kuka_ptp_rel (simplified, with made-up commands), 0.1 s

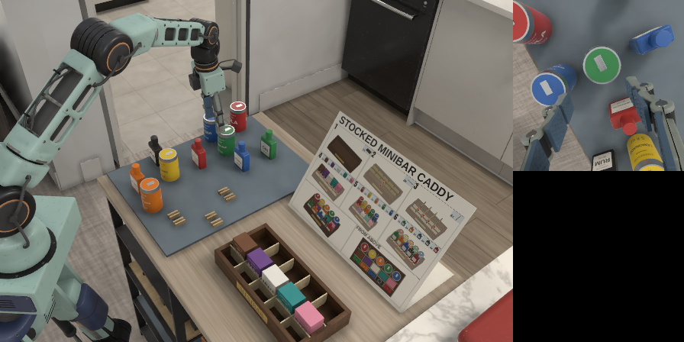R joints -49 48 14 68 -14 62 36, 391 530 1018, 7 4 -100, 48 -88 0, 69. Torso joints 418. Base. Camera 541 -671 1909, -1 74 -67, 100 4 2

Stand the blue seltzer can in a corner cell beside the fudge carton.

PTP_REL {A1 -1.56, A2 2.51, A3 0.43, A4 -4.66, A5 -0.65, A6 2.03, A7 -1.78}
